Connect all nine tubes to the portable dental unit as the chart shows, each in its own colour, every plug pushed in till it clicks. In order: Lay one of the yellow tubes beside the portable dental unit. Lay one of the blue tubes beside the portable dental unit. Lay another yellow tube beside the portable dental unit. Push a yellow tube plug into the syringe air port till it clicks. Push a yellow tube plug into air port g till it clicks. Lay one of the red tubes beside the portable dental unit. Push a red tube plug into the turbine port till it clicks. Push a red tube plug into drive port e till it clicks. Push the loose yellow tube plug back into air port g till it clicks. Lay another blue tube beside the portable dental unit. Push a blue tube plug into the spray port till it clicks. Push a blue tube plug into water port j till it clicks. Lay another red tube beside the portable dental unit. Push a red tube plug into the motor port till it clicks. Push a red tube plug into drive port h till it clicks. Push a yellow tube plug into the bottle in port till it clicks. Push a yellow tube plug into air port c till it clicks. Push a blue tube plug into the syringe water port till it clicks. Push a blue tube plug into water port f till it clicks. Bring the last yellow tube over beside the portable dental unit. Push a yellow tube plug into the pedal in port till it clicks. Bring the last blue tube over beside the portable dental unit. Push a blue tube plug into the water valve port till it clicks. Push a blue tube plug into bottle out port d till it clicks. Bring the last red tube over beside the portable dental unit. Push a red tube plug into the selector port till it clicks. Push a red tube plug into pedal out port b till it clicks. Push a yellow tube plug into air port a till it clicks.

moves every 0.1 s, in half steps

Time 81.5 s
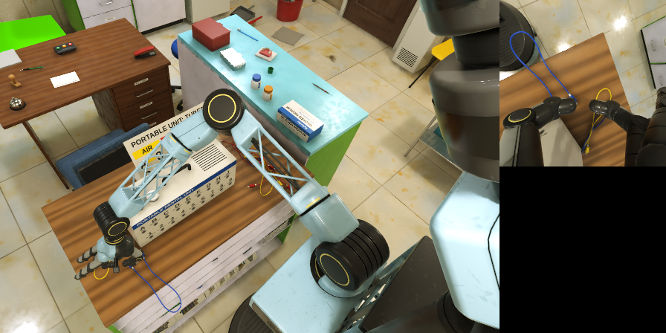C553 R408791351489598484402487485019t500477657i530625657m500520660r470625657e499664416

R419500544494554497500e478516485
R434500534496542499500e478516485
R454500522499528501500
R478500512499516501500
R492498506
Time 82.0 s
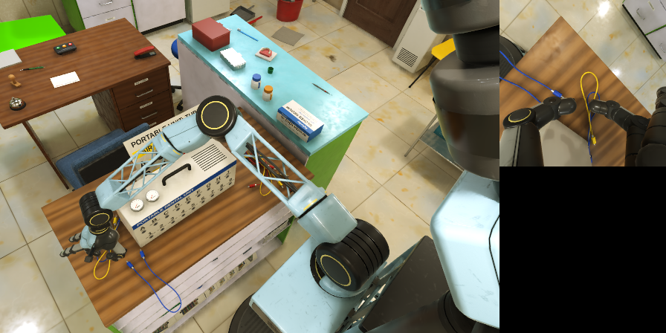C553 R395791358486598484402489516020t500477657i530624657m500520660r470625657e494668413

hold
R500500500
hold
hold
R500518503500498500500
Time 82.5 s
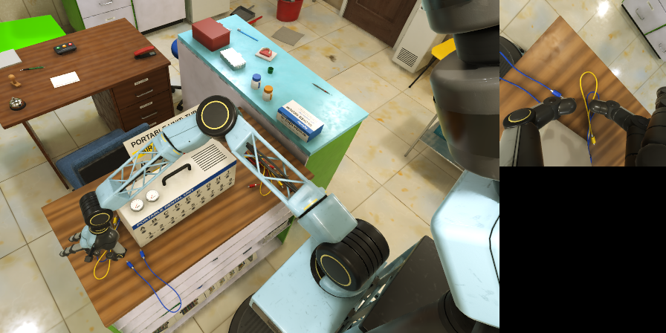C553 R394792358486598484402488515020t500477657i530624657m500520660r470625657e494667413

R499540504500494500500
R499560504500492500500e492544500
R499566507501490501500e490556502
R500556506501492501500e492548500
R500540506500494500500e494528497
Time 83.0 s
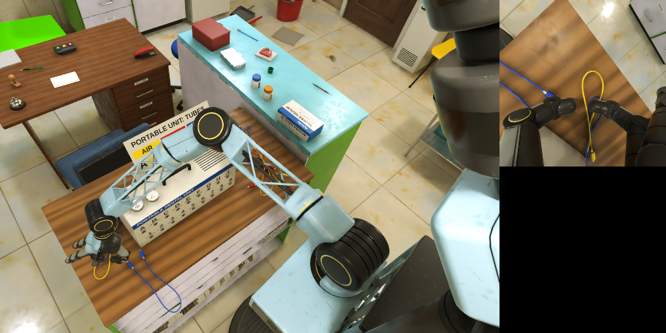C553 R394807359487598483401488508020t500477657i530624657m500520660r470625657e492679413

R500522503e499514499
R499508501
hold
hold
R497514492
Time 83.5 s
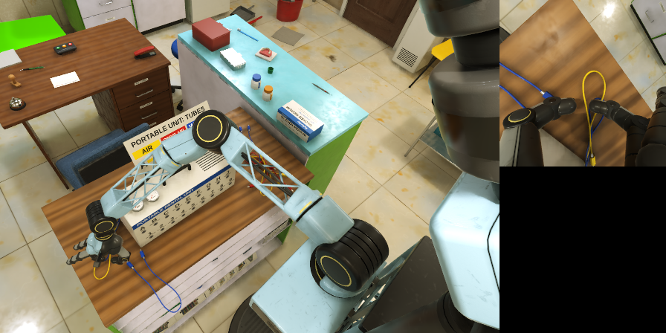C553 R394809360487598483401488507020t500477657i530624657m500520660r470625657e492681413

R493530485
R491542478
R490544476
R493540482
R496532487e491528492
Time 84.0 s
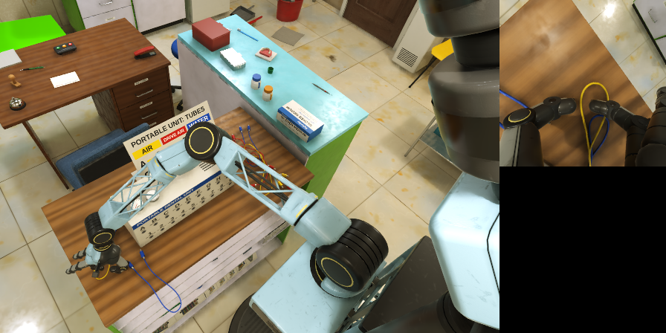C553 R391820354488598483401489507020t500477657i530624657m500520660r470625657e486688407

R499528496
R500524500
R501516499
Rt500500502m500498500
Rt500503503m500495500
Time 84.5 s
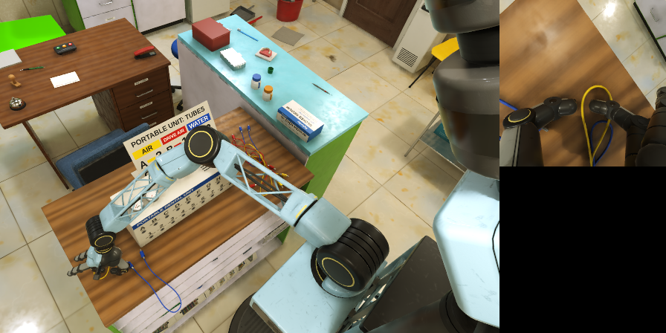C553 R391823354488598483401489507017t500479655i530624657m500520660r470625657e486692407

hold
Rm500495500
Rt500501502m500495500
Rt500501502m500495500
Rm500495500
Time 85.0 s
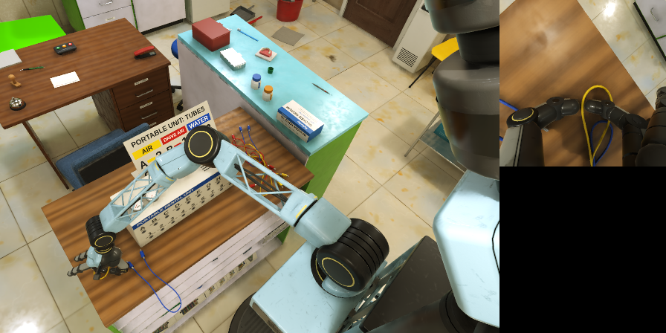C553 R391823354488598483401489507006t500483655i530624657m500512660r470625657e486691407

Rt500502502m500495500
Rm500495500
Rt500502503m500496501
Rt500502502m500495500
Rt500503502m500495500
Rt500503502m500495500
Rt500503499i500498502m500491495r500499501
Rt500509496i500493506m500483489r500495504
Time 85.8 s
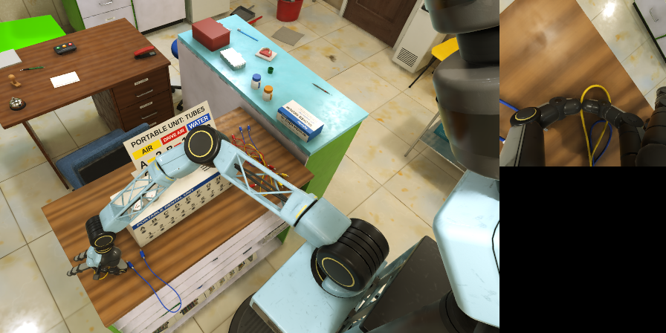C553 R391823354487598483401488507000t500486656i530624658m500507660r470624658e486691407

Rt500514492i500493506m500476482r500491507
Ri500492506m500478485r500492506
Rt500512494i500492506r500492506
Ri500492506r500492505
Ri500492505r500492505
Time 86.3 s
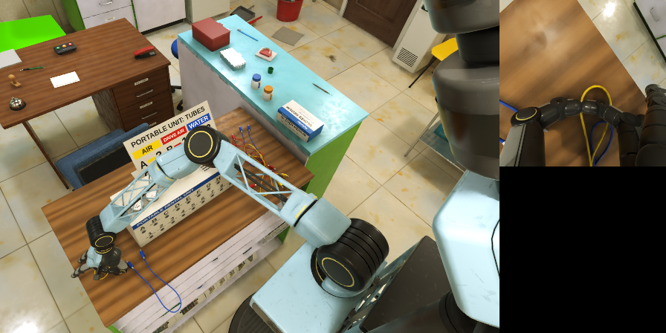C553 R391823354487598483401488507000t500488655i530611668m500504658r470611667e486692407

Ri500492505r500492505
R499504501i500492505r500492505
R499486501i500492505r500492505
R499466504501500501500i500493504r500492505
R497446514501502501500m500478485r500492505e513460512
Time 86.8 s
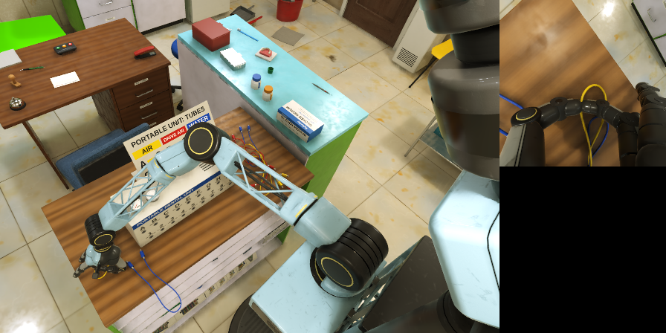C553 R391818355486598484401487507000t500488655i530600675m500504659r470602673e486688407

R495432526501504501500t500511495m500480487r500492504e519456518
R489420540501504501500t500509496i500498501m500483489e522454521
R485410547503502503500t500511495m500481487r500497501e523446519
R484408554504502501500t500510495i500498501m500483488r500497501e524448518
R483410558504504501500t500511494m500481487e526450516
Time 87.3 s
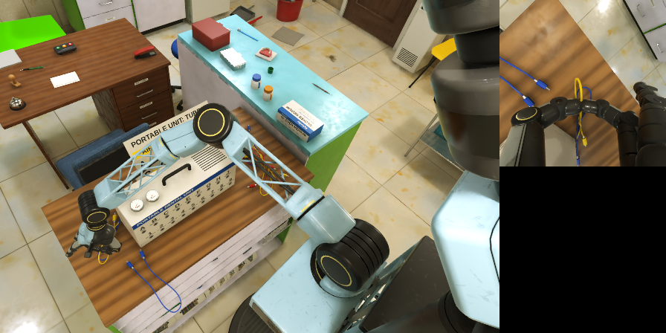C553 R387795367483598488402485510000t500488656i530597676m500505660r470595676e492674412

R480414564503504503500t500513493i500499500m500479485r500499500e526456516
R477418567503504503500m500478484e523462514
R476422568503504503500t500510495i500498500m500482488r500499500e520468511
R473426574504504501500t500507497i500496502m500487492r500497501e517474508
R472428576504504501500t500505498m500489494r500498501e514478505
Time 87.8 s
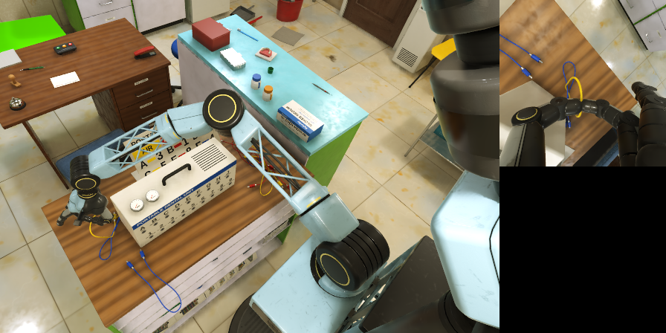C553 R381773386480598491403482513000t500487657i530594677m500505660r470592677e498664416

R473428577503504503500i500498501r500500501e511480505
R476426574503504503500t500506497i500500499r500502500e514480505
R479422571503502503500i500501499e511478503
R483418567501502504500t500507497i500502499m500487492r500501499e514476505
R487412562500502506500t500506497m500488493e519472507
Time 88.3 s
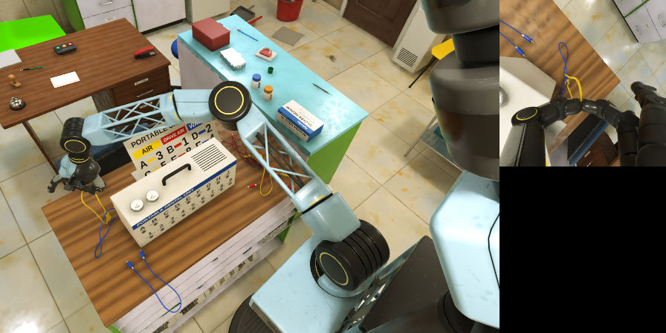C553 R375752405477597493404478515000t500487657i530594676m500505660r470594677e502659418

R494408558500500506500e523472508
R497406550500500506500e521472507
R502400527500500506500e524460504
R509396505499500504500e527452501
R515394484499500504500e530444498
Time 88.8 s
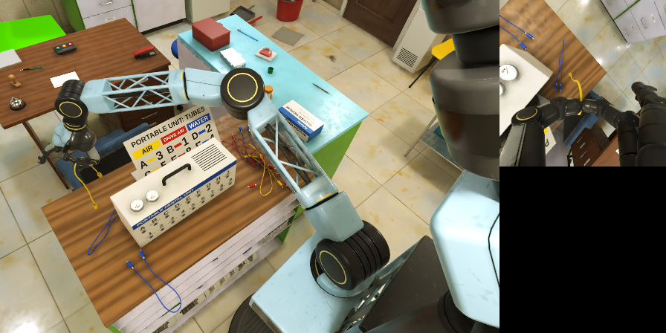C553 R376724413472596492405473515000t500487657i530594676m500505661r470594676e509648419

R518398470499500504500e532442495
R518404464499498504500t500508496m500486491
R518408464497498506500t500509495m500484489
R515426473t500511494m500482487
R512450481499500501500t500512493m500480485
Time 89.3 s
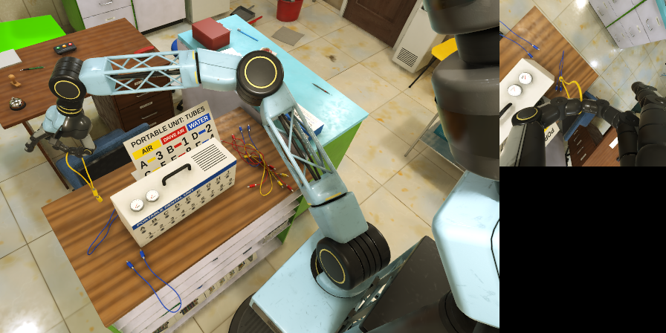C553 R381701404468594491406469515000t500488657i530594676m500505660r470594676e517633417

R504474490t500513492m500477483e506494500
R500490494t500510494i500499501m500482487r500499501e500504503
R500498500t500507497i500497501m500487492r500497501e499504501
Rt500506497i500498501m500488493r500498501
Rr500499500
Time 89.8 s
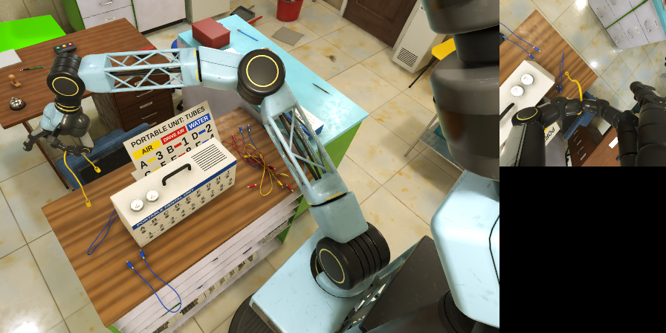C553 R381698403468594491406469515000t500487657i530592677m500505661r470592677e518632417

Ri500502499r500502499
hold
hold
hold
hold
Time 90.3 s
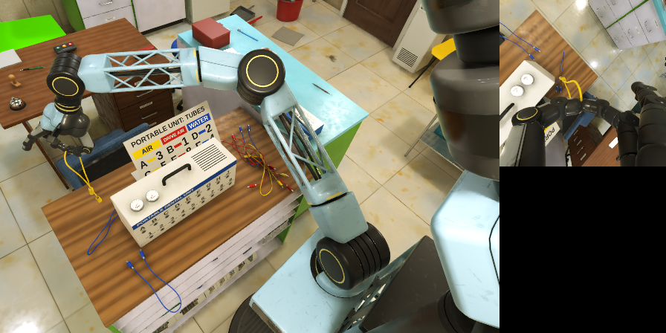C553 R381699403468594491406469515000t500487657i530594676m500505661r470594676e518632417

hold
hold
hold
Rr500501500
hold
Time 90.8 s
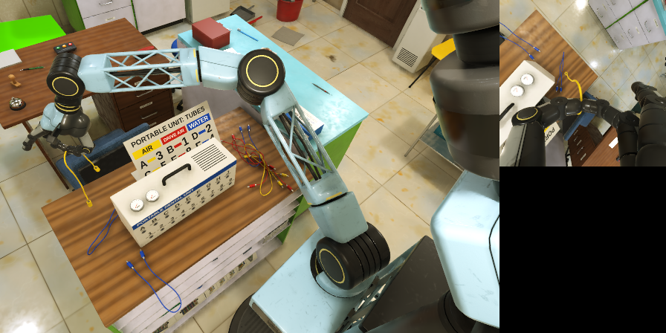C553 R381699403468594491406469515000t500487657i530594676m500505661r470594676e518632417

hold
hold
hold
hold
hold
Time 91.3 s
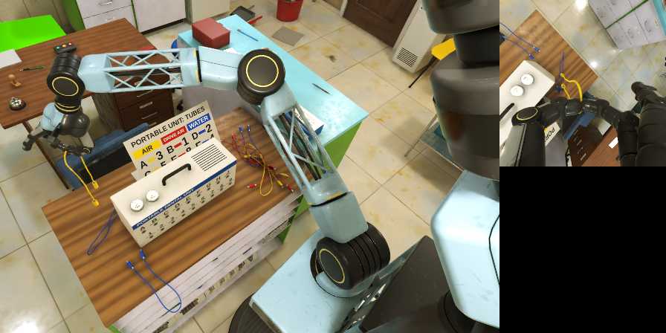C553 R381699403468594491406469515000t500487657i530594676m500505661r470595676e518632417

hold
hold
hold
hold
hold
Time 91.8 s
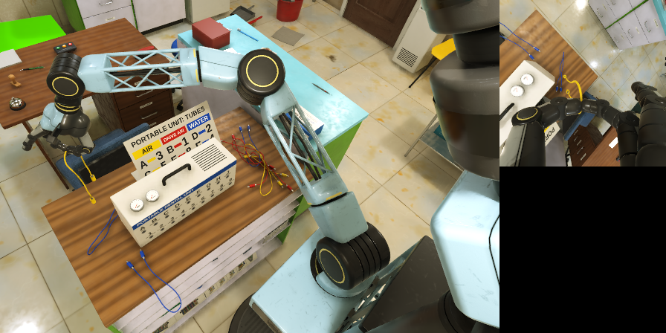C553 R381699403468594491406469515000t500487657i530594676m500505661r470595676e518632417

hold
hold
hold
hold
hold
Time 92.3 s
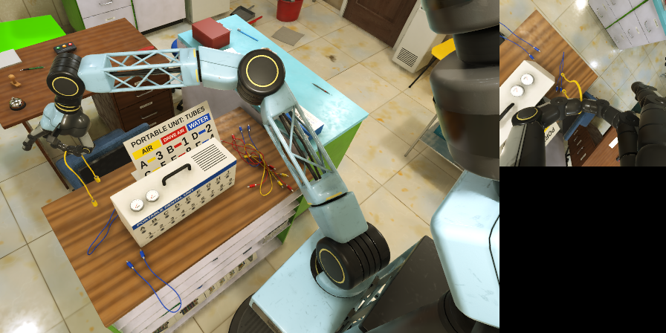C553 R381699403468594491406469515000t500487657i530594676m500505661r470595676e518632417

hold
hold
hold
hold
hold
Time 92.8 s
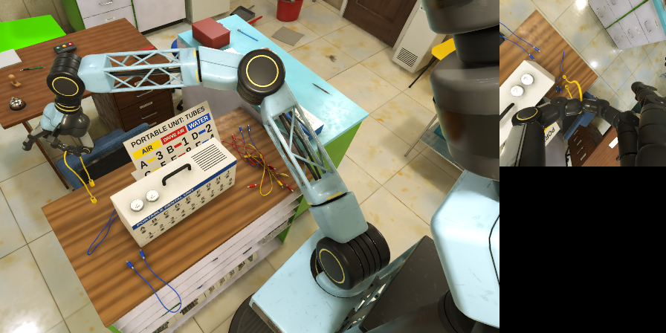C553 R381699403468594491406469515000t500487657i530594676m500505661r470595676e518632417

hold
hold
hold
hold
hold
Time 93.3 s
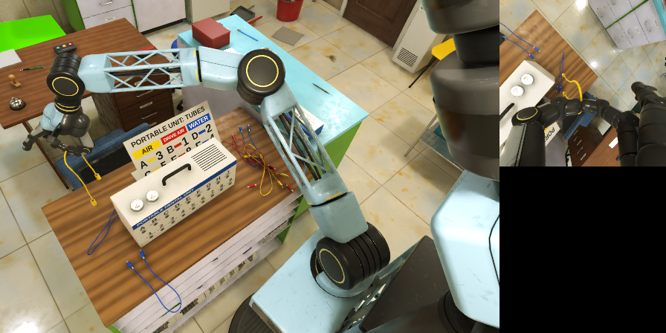C553 R381699403468594491406469515000t500487657i530594676m500505661r470595676e518632417

hold
hold
hold
hold
hold
